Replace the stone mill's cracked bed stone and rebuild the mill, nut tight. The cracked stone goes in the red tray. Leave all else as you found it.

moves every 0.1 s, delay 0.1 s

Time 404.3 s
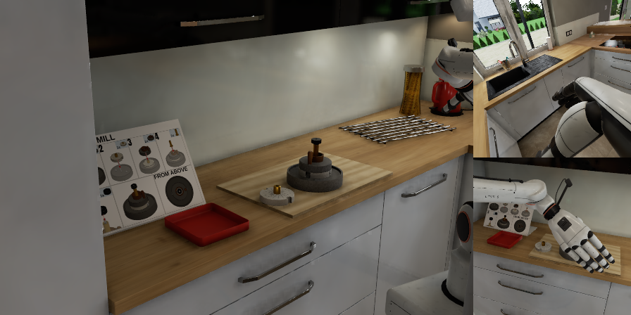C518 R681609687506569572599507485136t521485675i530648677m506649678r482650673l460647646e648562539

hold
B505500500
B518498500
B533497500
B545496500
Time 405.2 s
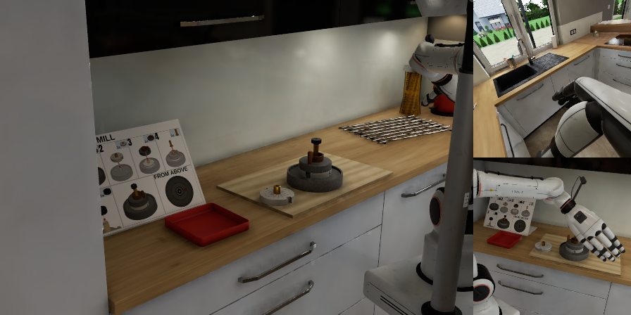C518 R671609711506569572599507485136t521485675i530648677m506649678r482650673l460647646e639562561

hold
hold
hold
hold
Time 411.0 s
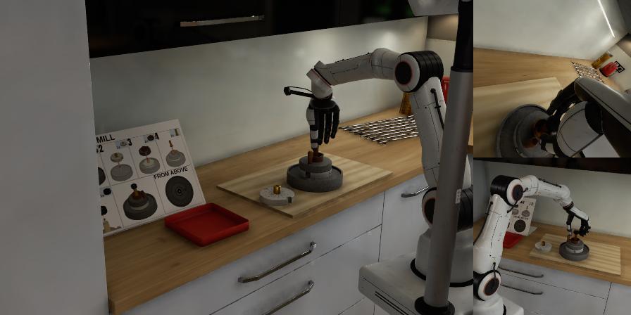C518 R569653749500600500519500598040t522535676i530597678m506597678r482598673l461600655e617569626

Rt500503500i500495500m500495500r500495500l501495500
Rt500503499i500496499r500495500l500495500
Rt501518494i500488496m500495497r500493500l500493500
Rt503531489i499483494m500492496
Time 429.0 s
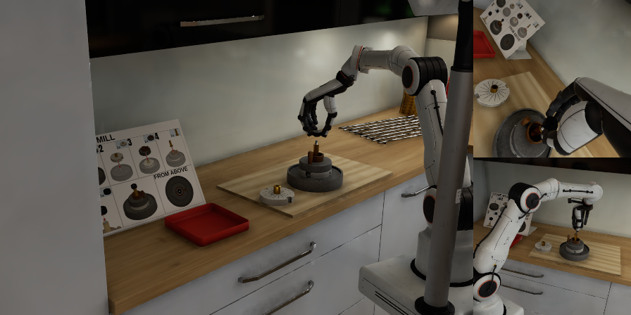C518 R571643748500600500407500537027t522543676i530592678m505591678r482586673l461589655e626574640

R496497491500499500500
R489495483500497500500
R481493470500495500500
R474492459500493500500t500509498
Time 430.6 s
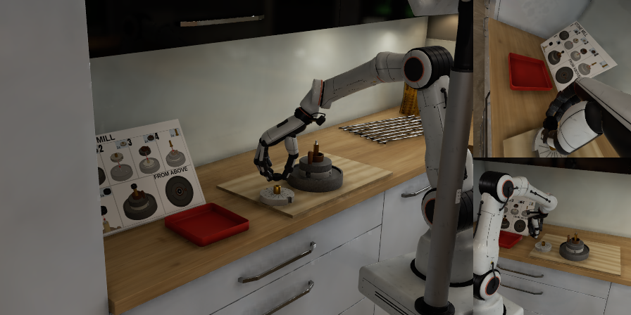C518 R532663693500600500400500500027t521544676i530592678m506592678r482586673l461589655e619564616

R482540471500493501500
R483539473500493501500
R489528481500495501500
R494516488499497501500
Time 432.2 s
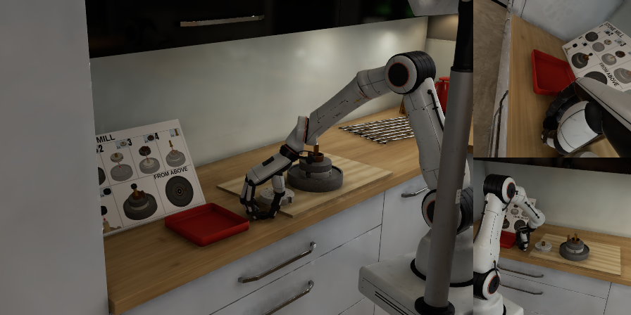C518 R521689676500600500401500486028t521543677i530592678m505592678r482586673l461589655e610568621

Rt500498500i500502500m500502500r500503500l500503500
R502500500t500497500i500503500m500503500r500503500l500504500
R502498500t500492500i499506500m500506500r500507500l500507500
R501491500t501491500i499508500m501507500r500510500l500510500
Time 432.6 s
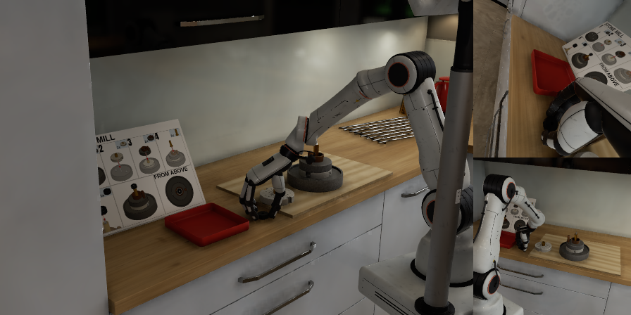C518 R521689676500600500401500486031t521542676i530594678m505594678r482589673l461592655e610568621

R502480502i500504500m501503500
R508468510503501500500t500499500i500499500
R516461520507501500500t500501500i500498500
R521460527509501501500m500499500
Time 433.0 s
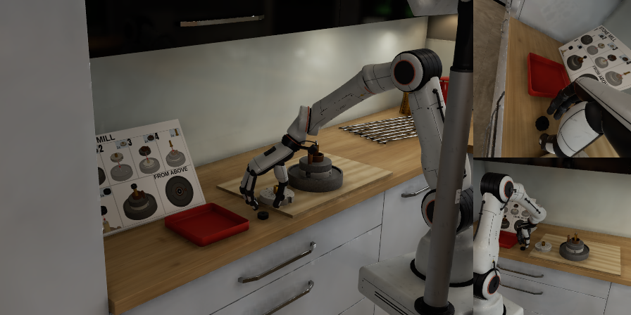C518 R523682679500600502401500486045t521533676i530600678m506599678r482598673l461601655e613566618

R524462531509502501500
R525463532509502500500
R524464532510502500500
R525464533510502500500
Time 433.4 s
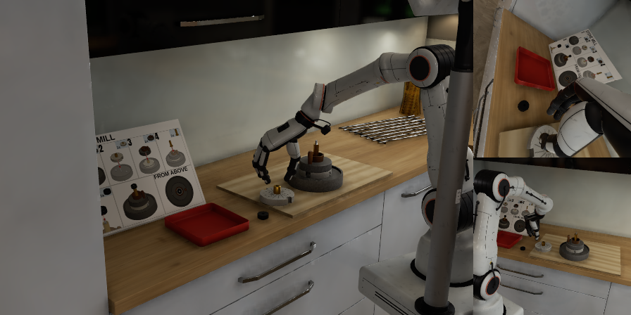C518 R534663694498598518401500489042t521534676i530598678m506598678r482599673l461602655e621563612

R526466534510502500500
R527470536511502500500
R528475538511503500500
R529481540511503500500
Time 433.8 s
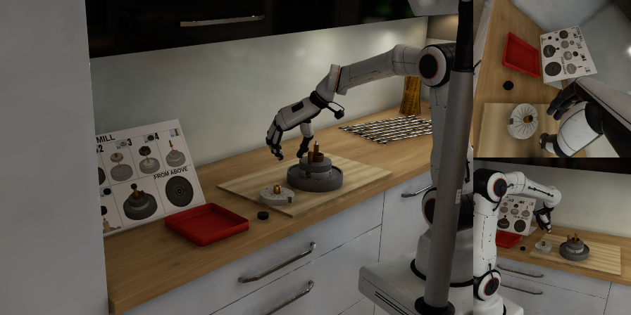C518 R545649710498594533400501493042t521534676i530598678m506598678r482599673l461602655e626561608

R531488541511502500500
R531494543510502501500
R532499544510502501500
R531503542511502500500
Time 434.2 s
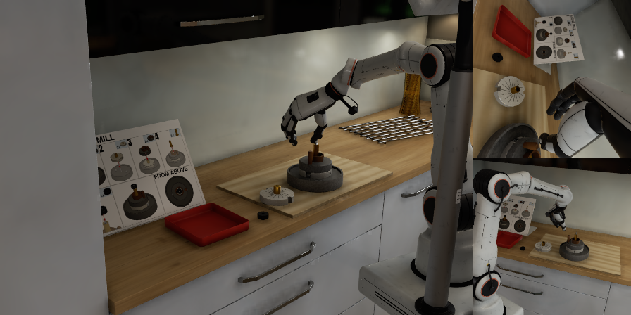C518 R558644730498589546400500496042t521534676i530598678m506598678r482599673l461602655e628562611

R530504540511502500500
R524503531508502500500
R516503520505502500500
R507501509
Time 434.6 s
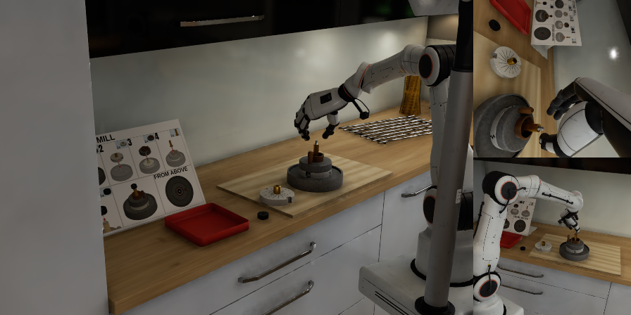C518 R570645746499582557400500499042t521534676i530598678m506598678r482599673l461602655e629563617

hold
hold
R500499498501500500500
hold
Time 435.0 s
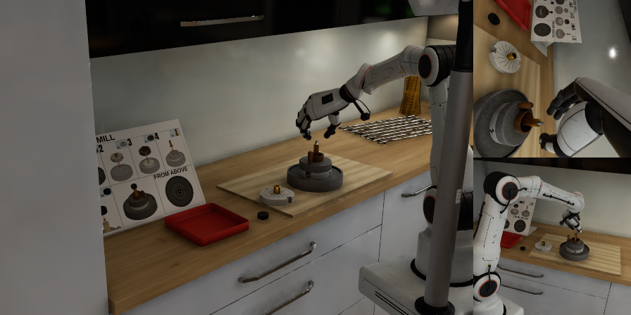C518 R571645748500581558400500499042t521534676i530598678m506598678r482599673l461602655e629564618

R501500499
R501501499
R501505499
R501512499
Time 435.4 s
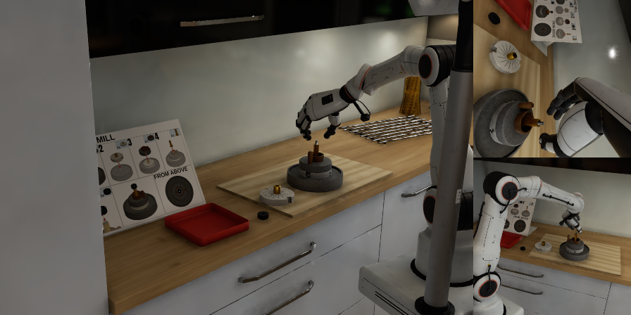C518 R571646748499581559400500499042t521534676i530598678m506598678r482599673l461602655e629563618

R501520499
R501525499
R501519499
R501512499
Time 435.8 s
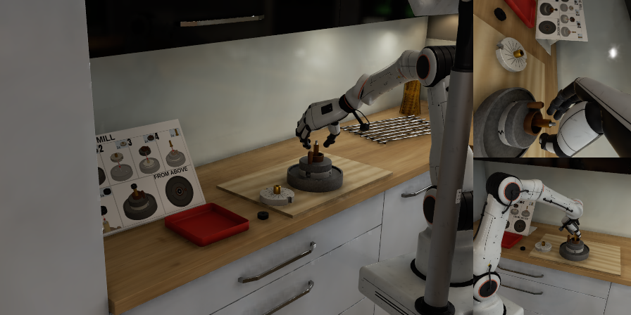C518 R571655748500581559400500499042t521534676i530598678m506598678r482599673l461602655e629564620

R501503499
hold
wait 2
Rt500502500i500498500m500497500r500497500l500498500
Rt500505500i500496500m500495500r500494500l500495500
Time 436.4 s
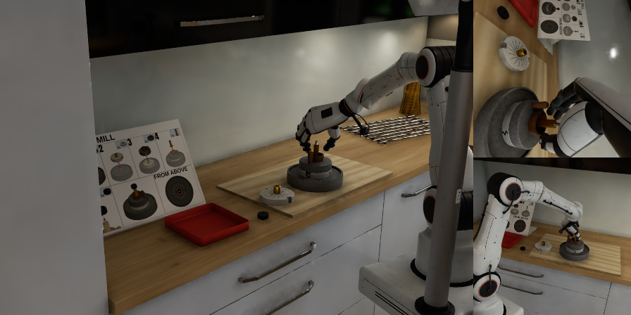C518 R571657748499581559400500499042t521534676i530598678m506598678r482599673l461602655e628565621

Ri500496500m500495500
Rt500504500i500496500m500495500r500494500l500495500
Rt500504500i500496500m500495500r500494500l500495500
Ri500496500m500495500r500494500l500495500
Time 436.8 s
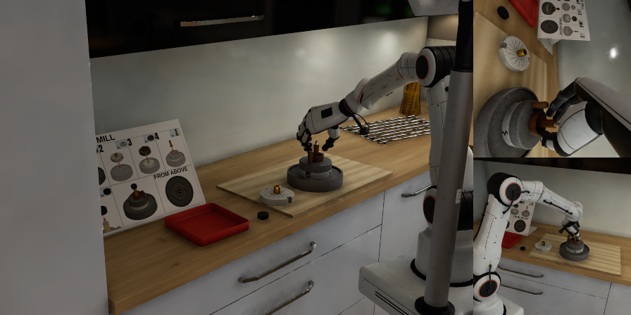C518 R571657748499581559400500499032t522540676i530593678m506592678r482591673l461596655e628565621

Rt500504500i500496500m500495500r500494500l500495500
Rt500504500i500496500m500495500r500494500l500495500
Rt500504500i500496500m500495500r500494500l500495500
Rt499504500i500495500m500495500r500494500l500495500
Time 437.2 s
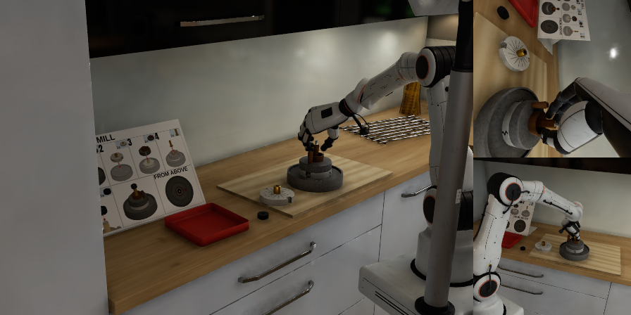C518 R571657748499581559400500499021t522544676i530588678m506585678r482584673l461589655e628565621

Rt499504500i500495500m500494500r500494500l500495500
Rt500504500i500495500m500500499r500494500l500495500
Rt500504500i501500500r500495500l500495500
Rt500501500i500499500m500498499r500500499l500496500
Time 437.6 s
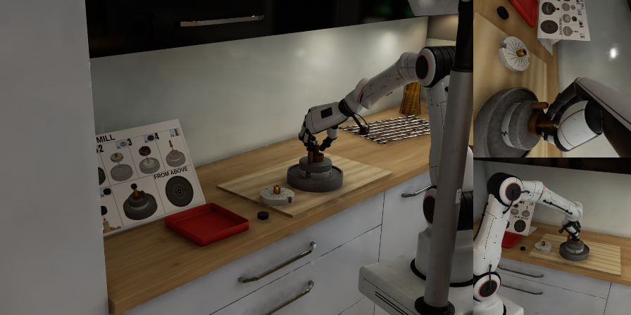C518 R571657748499581559400500499014t521549677i530584678m506583678r482576673l461583655e628565621

Rt500504499i500497499m500495500
Rt501508497i499493498m500493499r500502500
R501498499t501510497
R501490499t501511497i500493498m500494498r500499500l500499500
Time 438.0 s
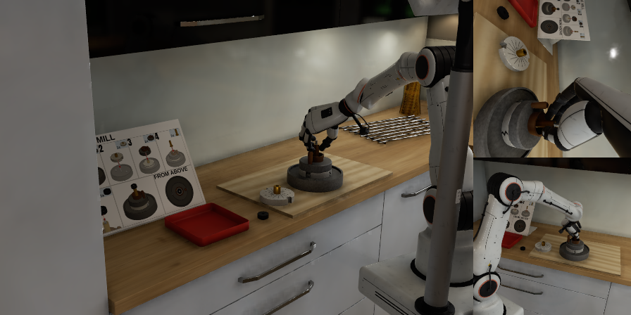C518 R571657748499581559400500499011t521550676i530583678m506582679r482577673l461580655e628565621

R501479499i500492498
R501462499t500511497
R499451500
R491450500499499500500
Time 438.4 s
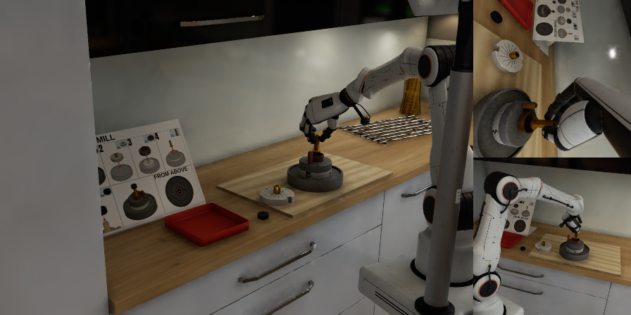C518 R571646748499581559400500499010t522551676i530583678m505581679r482576672l461579655e629564618

R480459500498498499500m501494497
R464478500498497499500
R451495500497495500500
R450513500496494500500
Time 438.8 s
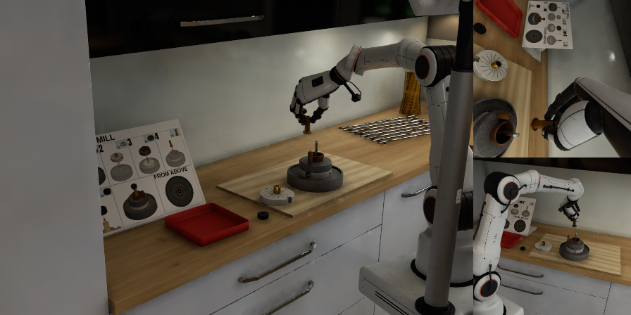C518 R559632747498583556400501495010t522550676i530582678m506581679r482576672l461579655e627564619

R454524500496494500500
R460533499497494500500
R464539499497494501500
R469543499497494501500
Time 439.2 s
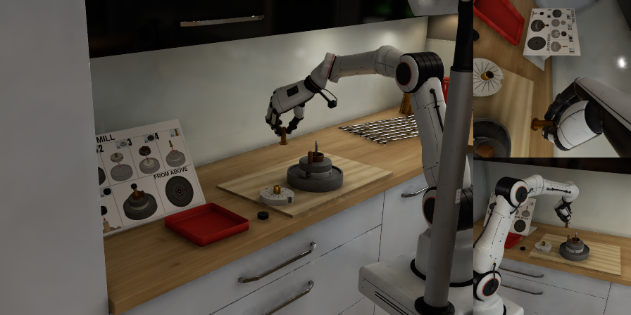C518 R539644748495586550401502487010t522550676i530582678m506581679r482576672l461579655e619570630

R472545500497494501500
R473546499497495501500
R475544499497495501500
R481533500498496501500
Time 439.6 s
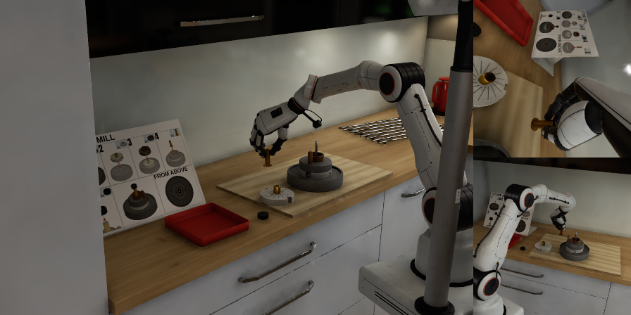C518 R526664748492589544402501479010t522550676i530582678m506581679r482576672l461579655e611579640

R488521500499497501500
R494509499
hold
hold
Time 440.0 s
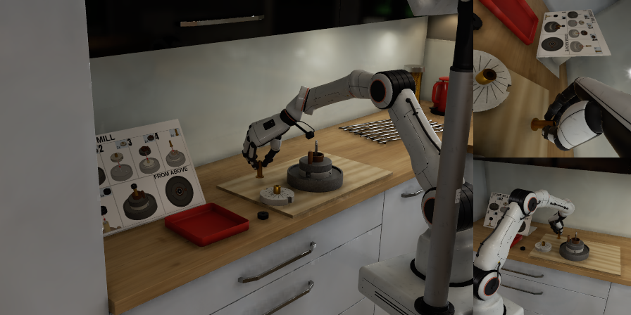C518 R521673748490590542403500475010t522550676i530582678m506581679r482576672l461579655e606584646

hold
R502503498502500501500
R502507497504500501500
R502510496504500501500
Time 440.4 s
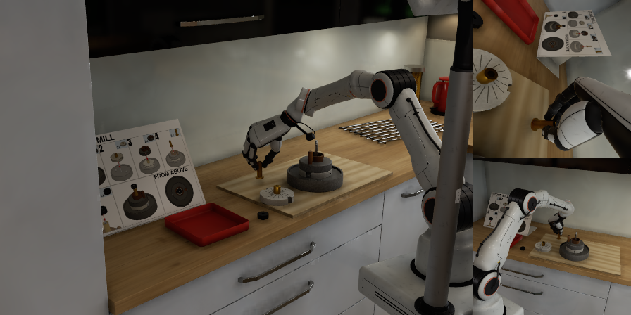C518 R521674747489589544403500475010t522550676i530582678m506581679r482576672l461579655e607584645

R501510496504500501500
R501509497
R501504499501500500500
hold
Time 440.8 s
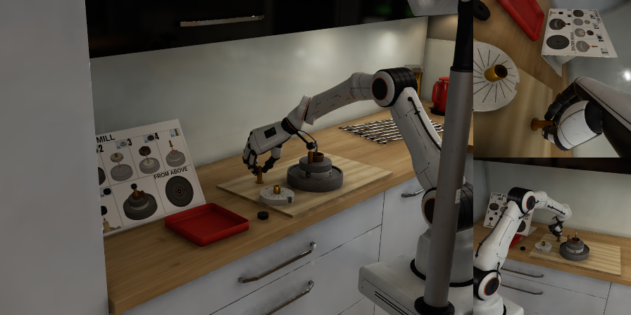C518 R521678747488587548403500476010t522550676i530582678m506581679r482576672l461579655e607583644

hold
R501500499t499509497i499495498m500496498
R501501499t500503499i500498499m500499499
R501500499t500499500i500501500m500501500r500501500l500501500
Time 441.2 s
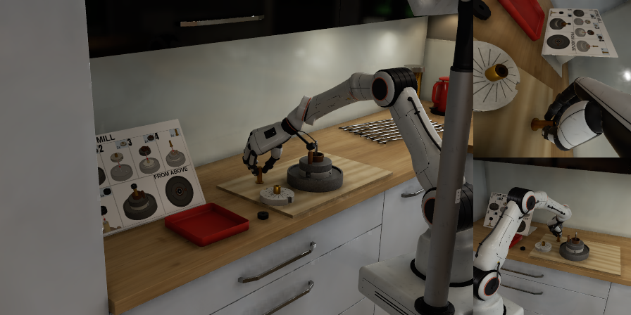C518 R521678747488587548403500476010t522550676i530582678m506581678r482576672l461579655e607583644

R501499500t500499500i500502500m500502500r500502500l500502500
Rt500498500i500502500m500502500r500503500l500503500
R501497500t500498500i500503500m500502500r500503500l500503500
R501490499t500495500i500505500m500507500r500507500l500507500
R502481499t500490500i500510500m500512500r500516500l499515500
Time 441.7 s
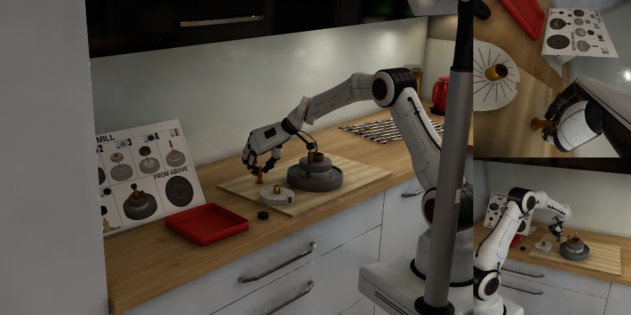C518 R521678747488587548403500476016t522547677i530586678m506584678r482579672l461582655e607583644

R508469499500501500500t500486500i500514500m500515500r500514500l499517500
R516460500500503500500t500483500i500516500m500517500r500518500l499520500
R525457500500505500500t500482500i500517500m500517500r500515500l500518500
R532460500500506500500t500482500i500517500m500517500r500516501l502516500
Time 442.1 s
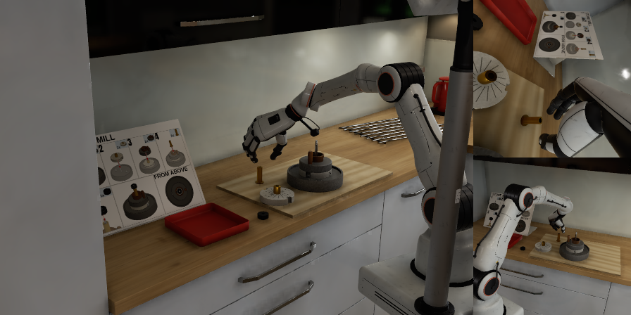C518 R526663747489586549402500478051t522530677i530603678m506603678r482599672l460604655e610578640

R535463500500507500500t500482500i500517500m500517500r500518501l501519500
R536464500500507500500t500482500i500517500m500517500r500520501l501518498
R539467500500507499500t500482500i500517500m500517500r500521500l500516496
R543473501500507499500t500482500i500517500m500517500r500521499l500513495
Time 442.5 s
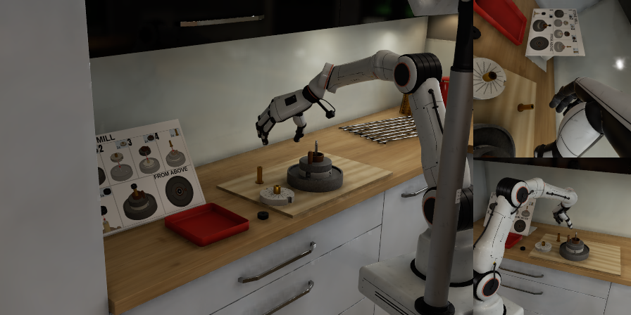C518 R541647747494586551401499488096t521508677i530625678m506625679r482623674l461628655e618571631

R546484500500507499500t500486500i500513500m500515499r500517499l499514494
R548496500500508499500i500509500l499510496
R545513500500508499500l499506497
R536525500500507499500m500501500
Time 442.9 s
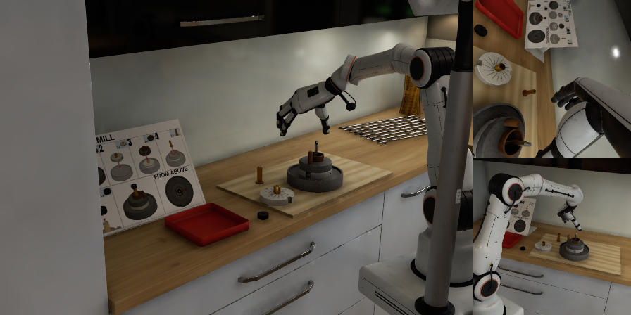C518 R559642747499586551400500498129t521491677i530641678m506641678r482642673l461639650e625566623

R524527500500505499500
R513519499500503499500
R506509499
R502502499
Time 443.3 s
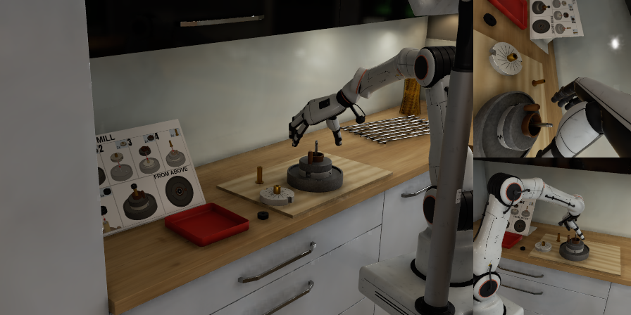C518 R570652748503586551400500505130t521491677i530643678m506642678r482643673l460642648e628565621

R501499499500501500500
hold
hold
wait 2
R500504499
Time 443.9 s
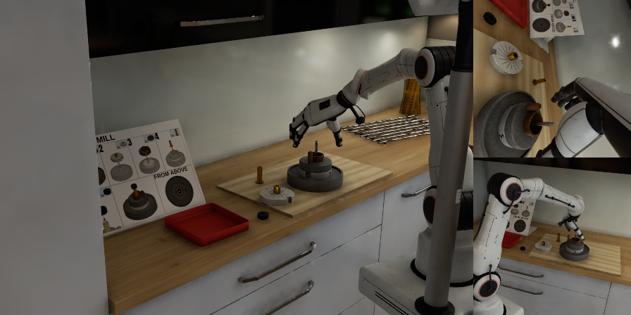C518 R571652748503586551400500507130t521491677i530643678m506642678r482643673l460642648e628565621

R500511499
R501524499
R501532499
R501534499
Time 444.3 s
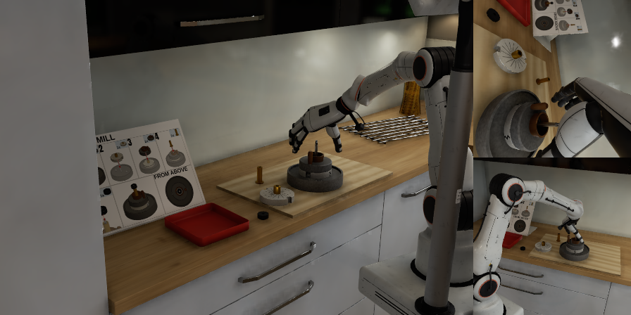C518 R571660748503586551400500507130t521491677i530643678m506642678r482643673l460642648e627566623

R501527499
R501518498
R501509499
R501503499
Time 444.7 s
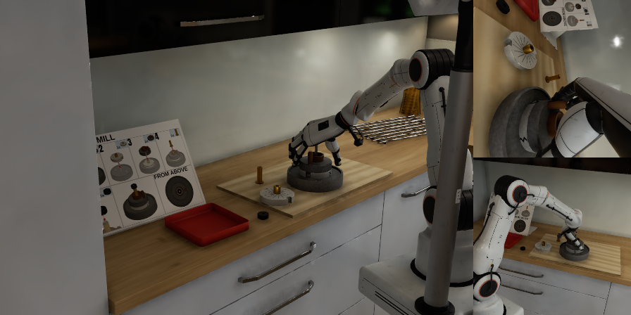C518 R571671748503586551400500507130t521491677i530643678m506642678r482643673l460642648e626567627

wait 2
Rt500502500i500498500m500497500r500497500l500503499
Rt500508500i500493500m500491500r500492500l500499501
Rt500511500i500490500m500488500r500488500l501494503
Rt500510499i500490499m500495500r500495500l501491505
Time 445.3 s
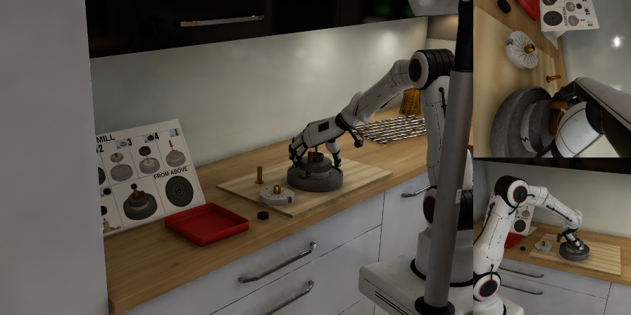C518 R571671748503586551400500506124t522494677i530639679m506639678r482639673l460644648e626568628

Rt500503499i500498499m500500501r500495500l501492504
Rt500505500i499499500m500498500r500497500l500493503
Rt500521502i499491502m500492500
Rt501536500i499482502m500489499
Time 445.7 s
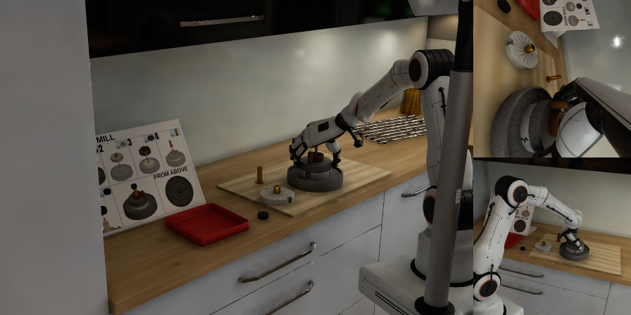C518 R571672748503586551400500506112t522501676i530634678m506635678r482632673l461634652e626568628

R500497499t501533500
R500490499t502534498i500481501m500488499
R500479499t502536498i499479501m500487499
R500461500t500538497i499477501m500486499r500498500l500499500
